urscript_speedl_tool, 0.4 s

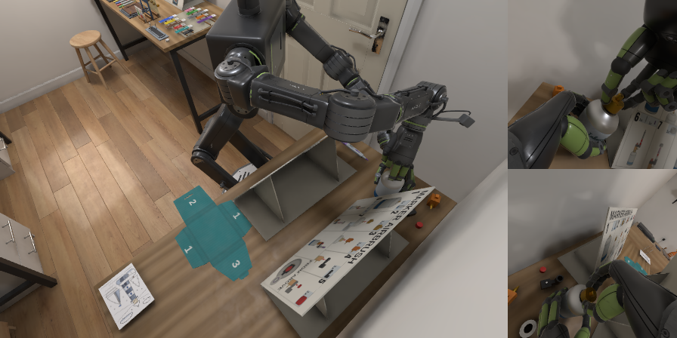R 358 678 465, 1 100 0, -55 0 -83, 22, tips 15 26 124, 24 63 124, 7 64 125, -10 43 56, -22 41 51. L 360 756 467, -53 42 -74, -81 0 58, 59, tips 15 -10 124, 21 -83 125, 5 -85 125, -12 -84 121, -28 -80 109. Base. Camera 825, -7 80 60, 100 9 0

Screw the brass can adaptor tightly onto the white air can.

speedl(in_tool([0.000, 0.000, 0.000, 0.00, 0.00, 0.00]), a=5) # right
rq_move(183) # right
set_thumb([-0.002, -0.039, 0.007]) # right
set_index([0.002, 0.020, 0.004]) # right
set_middle([0.000, 0.023, 0.006]) # right
set_ring([0.000, 0.000, 0.000]) # right
set_little([0.000, 0.000, 0.000]) # right
speedl(in_tool([0.000, 0.000, 0.000, 0.00, 0.00, 0.00]), a=5) # left
rq_move(138) # left
set_thumb([0.003, -0.001, 0.000]) # left
set_index([0.002, -0.001, 0.000]) # left
set_middle([0.000, 0.000, 0.000]) # left
set_ring([0.000, 0.000, 0.000]) # left
set_little([0.000, 0.000, 0.000]) # left
set_base([0.000, 0.000, 0.000])
